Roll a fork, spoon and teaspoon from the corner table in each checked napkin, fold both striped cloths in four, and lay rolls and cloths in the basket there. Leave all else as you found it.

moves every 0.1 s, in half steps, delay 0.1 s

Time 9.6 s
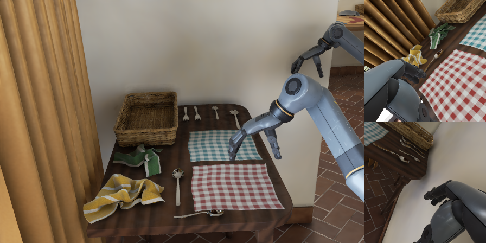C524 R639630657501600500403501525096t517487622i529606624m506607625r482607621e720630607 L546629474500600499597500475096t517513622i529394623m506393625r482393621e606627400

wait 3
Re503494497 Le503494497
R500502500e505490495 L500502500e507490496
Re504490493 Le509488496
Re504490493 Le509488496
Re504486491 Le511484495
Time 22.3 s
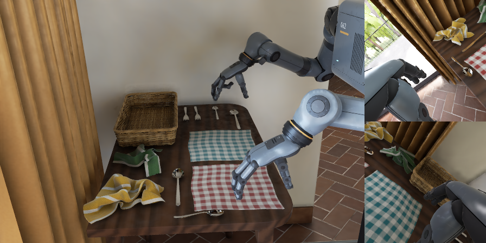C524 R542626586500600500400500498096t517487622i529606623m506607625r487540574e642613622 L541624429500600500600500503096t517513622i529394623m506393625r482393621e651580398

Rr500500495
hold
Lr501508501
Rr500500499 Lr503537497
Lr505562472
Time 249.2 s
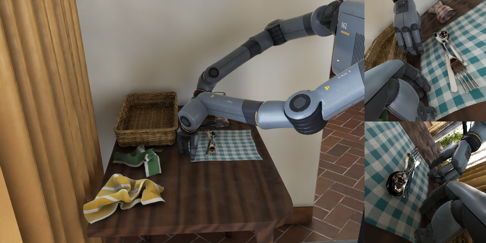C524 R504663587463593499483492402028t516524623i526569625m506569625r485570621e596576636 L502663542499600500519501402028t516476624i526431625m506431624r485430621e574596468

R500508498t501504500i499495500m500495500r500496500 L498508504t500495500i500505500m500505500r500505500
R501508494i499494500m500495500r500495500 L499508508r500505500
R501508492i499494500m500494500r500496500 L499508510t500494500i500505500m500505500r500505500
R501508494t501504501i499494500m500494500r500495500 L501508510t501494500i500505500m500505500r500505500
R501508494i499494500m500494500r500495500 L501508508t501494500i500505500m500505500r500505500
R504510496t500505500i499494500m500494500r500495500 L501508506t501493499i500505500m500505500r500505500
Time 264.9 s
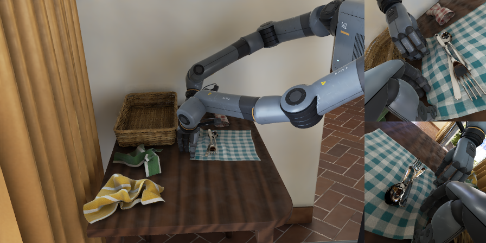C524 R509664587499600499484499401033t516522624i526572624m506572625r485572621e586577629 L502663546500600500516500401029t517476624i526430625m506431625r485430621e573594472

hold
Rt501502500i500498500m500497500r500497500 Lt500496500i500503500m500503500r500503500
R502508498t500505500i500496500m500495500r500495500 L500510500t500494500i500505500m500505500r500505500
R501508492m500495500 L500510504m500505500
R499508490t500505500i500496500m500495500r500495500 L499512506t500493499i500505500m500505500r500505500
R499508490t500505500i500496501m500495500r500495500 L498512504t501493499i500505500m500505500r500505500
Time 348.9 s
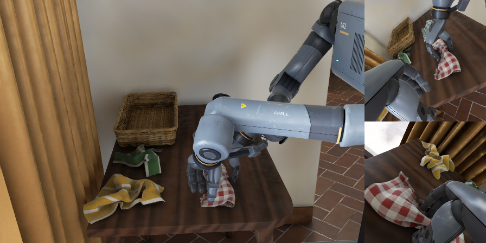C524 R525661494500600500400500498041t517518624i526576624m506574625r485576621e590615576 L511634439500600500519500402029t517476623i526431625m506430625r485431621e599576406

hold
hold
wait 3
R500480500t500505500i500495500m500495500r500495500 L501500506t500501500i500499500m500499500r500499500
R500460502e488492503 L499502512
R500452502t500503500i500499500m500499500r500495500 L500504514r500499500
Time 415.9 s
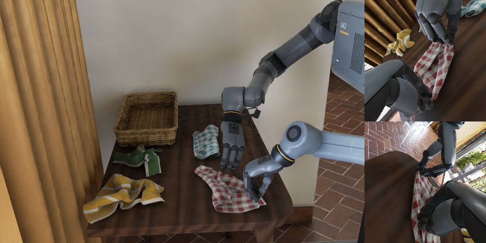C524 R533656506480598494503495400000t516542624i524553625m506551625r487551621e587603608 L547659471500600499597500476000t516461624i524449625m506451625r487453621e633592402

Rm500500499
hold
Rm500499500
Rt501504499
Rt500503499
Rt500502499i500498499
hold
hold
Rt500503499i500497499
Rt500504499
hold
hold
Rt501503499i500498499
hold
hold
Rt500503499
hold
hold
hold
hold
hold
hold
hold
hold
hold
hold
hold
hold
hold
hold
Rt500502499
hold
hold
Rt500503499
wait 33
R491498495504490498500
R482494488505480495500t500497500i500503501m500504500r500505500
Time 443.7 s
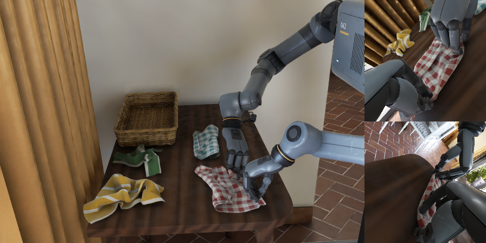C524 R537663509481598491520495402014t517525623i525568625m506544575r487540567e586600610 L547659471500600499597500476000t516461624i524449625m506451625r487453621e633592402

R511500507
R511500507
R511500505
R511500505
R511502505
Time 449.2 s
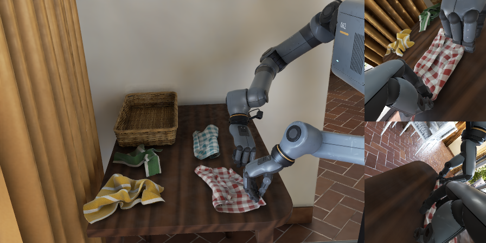C524 R543661512481598491520495402015t517524623i525568625m506544575r487540567e589600615 L547659471500600499597500476000t516461624i524449625m506451625r487453621e633592402

R494472501501502494500
R490472499505502489500
R484470500508504485500
R476468501508504481500
R472466501508504481500
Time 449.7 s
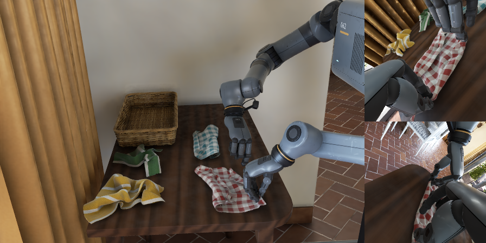C524 R539652513492600496517498402015t517524623i525568625m506544575r487540567e583595612 L547659471500600499597500476000t516461624i524449625m506451625r487453621e633592402

R472466501508504483500
R482478500505502489500
R494492501
hold
hold
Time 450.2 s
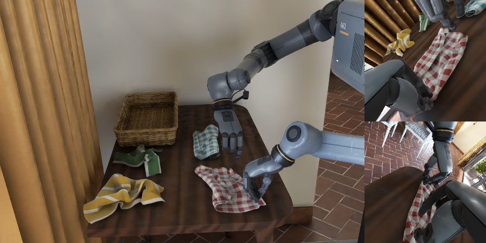C524 R536647513500600500515500401015t517524623i525568625m506544575r487540567e578592609 L547659471500600499597500476000t516461624i524449625m506451625r487453621e633592402

hold
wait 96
R495502476498512500500
R491506455498522500500
R490512453498526500500
R491516461496526500500
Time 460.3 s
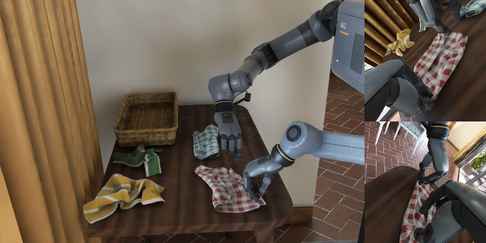C524 R534648508500600499507499400015t517524623i525568625m506544575r487540567e578594606 L547659471500600499597500476000t516461624i524449625m506451625r487453621e633592402

R493520473496526500500
R496524482496524500500
R499530490498516500500
R500532498500508502500
R500520500
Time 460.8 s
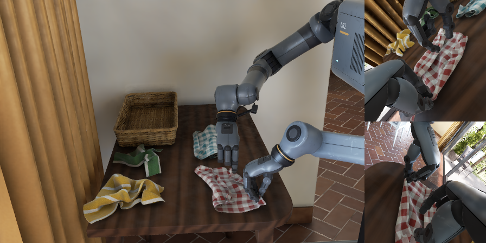C524 R533654501500600497485497401015t517524623i525568625m506544575r487540567e580600602 L547659471500600499597500476000t516461624i524449625m506451625r487453621e633592402

hold
hold
hold
hold
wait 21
R502512500496500500500
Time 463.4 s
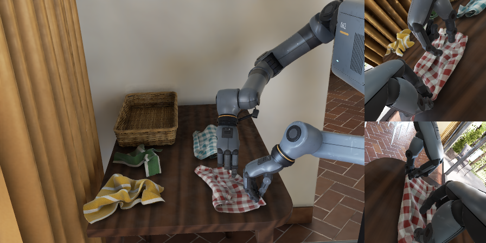C524 R533657501499600497484497401015t517524623i525568625m506544575r487540567e581601602 L547659471500600499597500476000t516461624i524449625m506451625r487453621e633592402

R504522500492500501500
R504522500492500501500
R502518500494500501500
R502516500496500500500
R502510500
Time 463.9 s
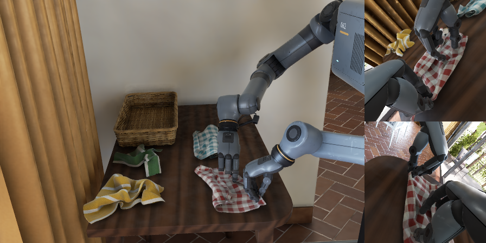C524 R534662501499600492484491402015t517524623i525568625m506544575r487540567e584603602 L547659471500600499597500476000t516461624i524449625m506451625r487453621e633592402

R502506502
R502504502
R504504504
R508502503
R511502505
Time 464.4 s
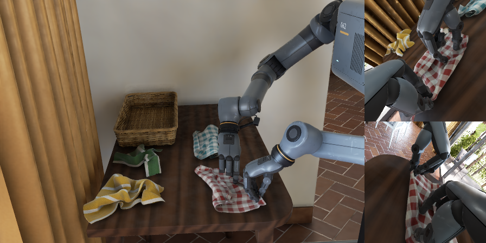C524 R534663501498600491484491402014t517525623i525568625m506544575r487540567e585604603 L547659471500600499597500476000t516461624i524449625m506451625r487453621e633592402

R513504507
R515504508
R517504510
R515504510t500498501
R515504510
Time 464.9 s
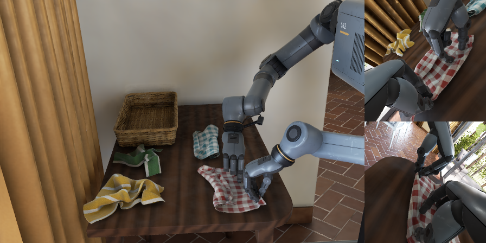C524 R538663503498600491484491402013t517526623i525568625m506544575r487540567e587604605 L547659471500600499597500476000t516461624i524449625m506451625r487453621e633592402

R515504508t500497501
R515506508t501496501
R513506509
R513506509
R513506509t501495501
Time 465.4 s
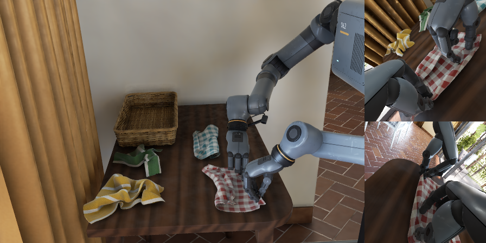C524 R542663505498600491484491402013t516526623i525568625m506544575r487540567e590605609 L548659471500600499597500476000t516461624i524449625m506451625r487453621e633592402

R513506511
R513508511t502494501
R513508511
R513508511t502493501
R513508511
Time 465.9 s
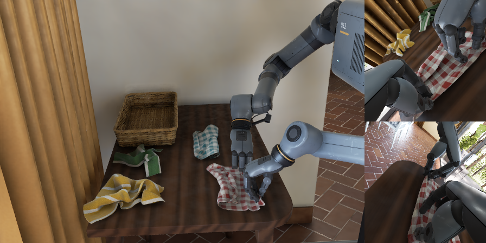C524 R545663506498600491484491402013t517527623i525568625m506544575r487540567e591605611 L548659471500600499597500476000t516461624i524449625m506451625r487453621e633592402

R513508511
R511508511t501492501
R507508507
Rt501491501
hold
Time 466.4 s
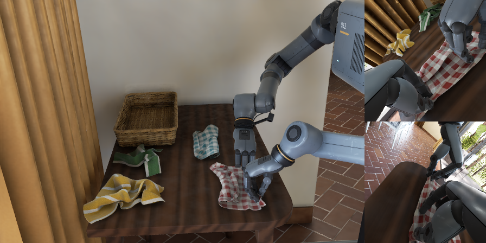C524 R547663508498600491484491402013t517526623i525568625m506544575r487540567e593605613 L548659471500600499597500476000t516461624i524449625m506451625r487453621e632592402

Rt500491501
Rt500491501
R500508504504500498500
R498506504508500497500t500491501
R496504502510500499500t500491501
R496502500510502499500
R496502500508502499500t500502500i500498500r500500499
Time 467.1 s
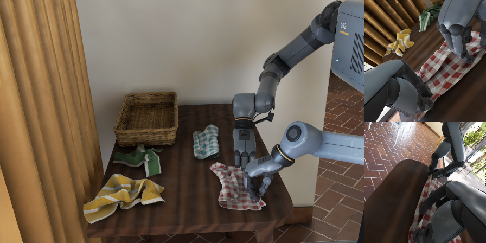C524 R547663508499600496484496401019t518521624i525568625m506544575r487540567e592605612 L547659471500600499597500476000t516461624i524449625m506451625r487453621e633592402

R496500500508500499500t500511498i500493498m500500498r500500497
Rt500517497i499488497m500500497
R498498500i499490497m500500497r500500497
Rt499495501i500507502m500500502r500500502
Rt499490502i501511503
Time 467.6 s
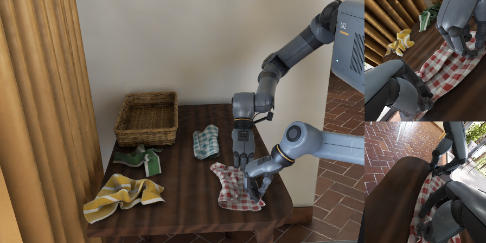C524 R546663508500600501484501401000t518535621i524557622m506544572r487540564e590604610 L547659471500600499597500476000t516461624i524449625m506451625r487453621e633592402

hold
hold
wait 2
Rt500505500i499496500
Rt500506500i499495500
R500500498i499495500
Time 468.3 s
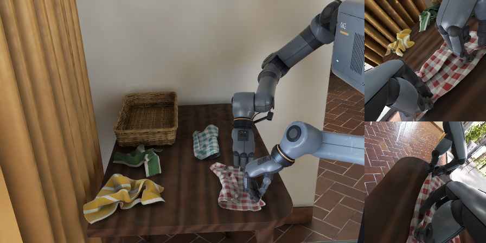C524 R546663508500600501484501401011t517527624i525566625m506544575r487540567e590604610 L547659471500600499597500476000t516461624i524449625m506451625r487453621e633592402

Rt500504500i499494500
Rt500504500i499494500
Rt500504500i499494500
Rt500504500i499494500
Rt500504500i499494500
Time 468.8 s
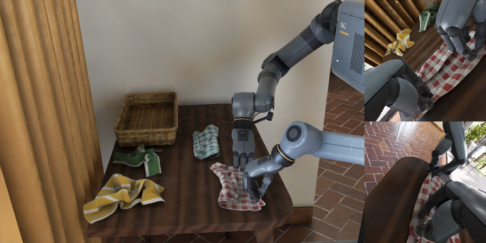C524 R546663508500600501484501401001t517533624i524558625m506544575r487540567e590604610 L547659471500600499597500476000t516461624i524449625m506451625r487453621e633592402

Rt500504500i499493499
Rt500504500i499493498
Rt500505500
Rt500505500i500496499
Rt501506499
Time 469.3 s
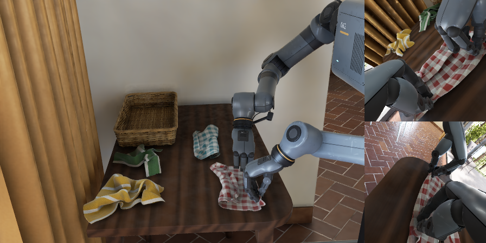C524 R546663508500600501484501401000t516538624i524550625m506544575r487540567e590604610 L547659471500600499597500476000t516461624i524449625m506451625r487453621e633592402

Rt501507500
Rt501507498i500494498
R500500498t502516494i499486494m500500497r500500498
Rt503523491i498479490r500500497
Rt503523491i498478489m500500497r500500497
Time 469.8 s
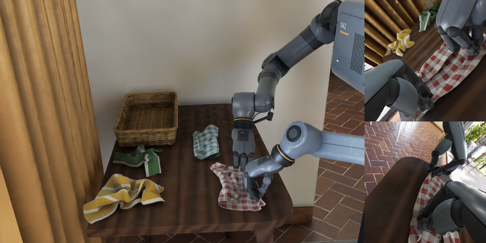C524 R546663508500600501484501401000t516542624i524550625m506544574r487540566e590604610 L547659471500600499597500476000t516461624i524449625m506451625r487453621e633592402

Rm500500497r500500497
R502500498t506520492m500500497r500500497
Rm500500497r500500497
Rm500500497r500500497
Rm500500497r500500497
